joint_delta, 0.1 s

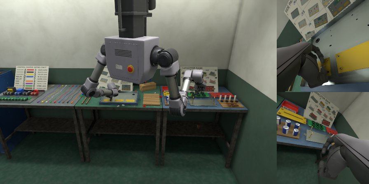R joints 2 12 124 9 -89 7, 461 -310 1007, 0 0 -100, 100 0 0, 11, tips 15 28 108, 22 65 109, 5 43 74, -11 40 66, -27 38 59. L joints -26 25 98 -20 -59 70, 293 503 806, -8 13 -99, -64 -77 -5, 5, tips 16 -32 108, 22 -60 109, 5 -43 69, -12 -42 60, -27 -39 55. Torso joints 552. Base. Camera -881 -639 1599, 76 51 -40, 56 -83 -1

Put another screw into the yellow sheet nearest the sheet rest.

R500500500500500500499t500501500i500500500m500501500r500500500l500500500 L500501501501499500502t500501500i500499500m500500504r500501505l500501504
